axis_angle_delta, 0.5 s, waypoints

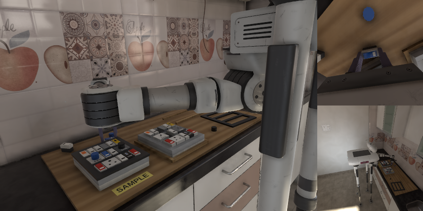R 755 148 867, -1 0 -100, -40 -92 0, 44. Base. Camera 7 514 1219, 72 -64 -27, -67 -74 -7

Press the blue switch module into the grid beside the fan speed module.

position: 0.0 0.0 3.9; gripper: 3.0
